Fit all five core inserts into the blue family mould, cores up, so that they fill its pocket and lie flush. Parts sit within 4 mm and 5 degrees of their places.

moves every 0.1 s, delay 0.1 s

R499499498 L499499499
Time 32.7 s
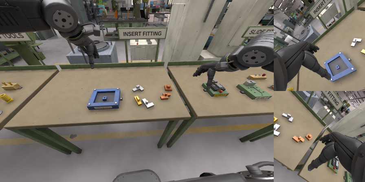C544 R578569337500600500487500599081t513490603i518589604m503590605r489590602l476588586e625531253 L454549346500600500512500401081t513510603i518411604m503410605r489410602l476412586e405506267

B500499496
B501496485
L500500498 B502493471
B503489457
R503501500 B503486445
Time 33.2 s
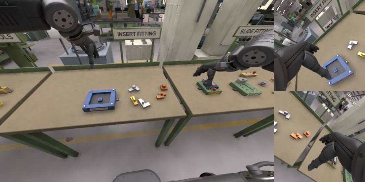C544 R578569337500600500487500599081t513490603i518589604m503590605r489590602l476588586e626531253 L454549346500600500512500401081t513510603i518411604m503410605r489410602l476412586e406506267

B503484436
B503483430
B504482427
B504482427
B504482431
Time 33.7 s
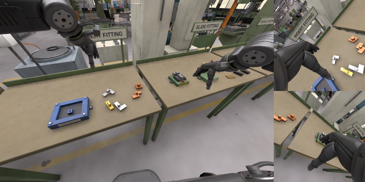C544 R578569337500600500487500599081t513490603i518589604m503590605r489590602l476588586e625531253 L454549346499600500512500401081t513510603i518411604m503410605r489410602l476412586e405506267

B503484437
B503487447
L498499498 B502490459
B501493473
B501497487
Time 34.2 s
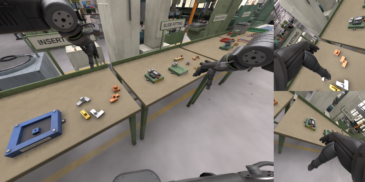C544 R578569337499600500487500599081t513490603i518589604m503590605r489590602l476588586e623531254 L454549346499600500512500401081t513510603i518411604m503410605r489410602l476412586e403506266

hold
hold
hold
hold
R501499498
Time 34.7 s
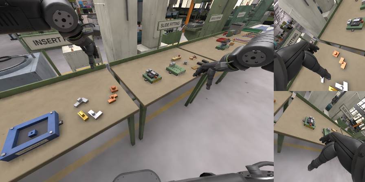C544 R578569337500600500487500599081t513490603i518589604m503590605r489590602l476588586e625531253 L454549346500600500513500401081t513510603i518411604m503410605r489410602l476412586e405506267

hold
hold
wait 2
Lr500504501
Li501500500m501500500r500524499l501513505
Li502500500r501551481l504539502
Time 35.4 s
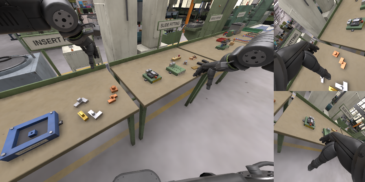C544 R578569337500600500487500599081t513490603i518589604m503590605r489590602l476588586e625531253 L454549346500600500512500401081t513510603i518411604m503410605r489412603l476412586e405506267

Lm502500500r502550460l506553481
Lr503529456l504540462
Ll503516464
Lr500500489l501502482
Ll500500494
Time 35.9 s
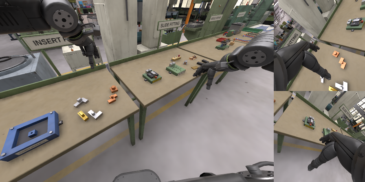C544 R578569337500600500487500599081t513490603i518589604m503590605r489590602l476588586e625531253 L454549346500600500512500401081t513510603i520411604m505410605r492466559l482468557e405506267

L499501499t500496501i500507501m500504500r500500499l500500497
L499505500500502500500t500490501i500513501m500510500
L500513501500506500500t500489501i500514501m500512500
L501523504500511500500t500487500i500511500m500512500
L501535506500516500500t500488500i500511500m500512500
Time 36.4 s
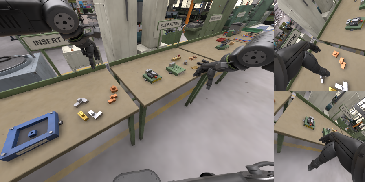C544 R578569337500600500487500599081t513490603i518589604m503590605r489590602l476588586e625531253 L454551347499600500510500400068t513502605i520423605m505419605r492466556l482467550e404507268

L501547508500520499500t500488500i500511500m500512500e487525512
L501556509500522499500t500487500i500510500m500512500e487530514
L501561510501523499500t500494500i500505500m500505500e489532515
L502563510501524500500t500497500i500503500m500505500
L502563510501524500500t500497500m500503500
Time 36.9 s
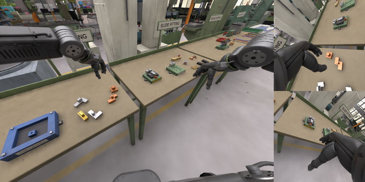C544 R578569337500600500487500599081t513490603i518589604m503590605r489590602l476588586e625531253 L455574351500600500477499403035t513485605i520438606m505436605r492466556l482467550e398522275

L502563510500524499500t500492499i500506499m500505499r500500499
L502563510500524499500t500499500i500501500m500501500e499540519
L502559510501523499500t500499500e502538518
L502551509501521500500t500502500
L502540507501518500500r500500501
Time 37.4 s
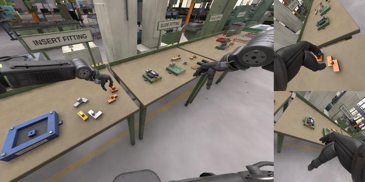C544 R578569337500600500487500599081t513490603i518589604m503590605r489590602l476588586e625531253 L457600356500600499446499416029t513481604i520441605m505440605r492466555l482467550e398535281

L501528504501513500500
L500517502501507499500
hold
L500502500500501500500
hold
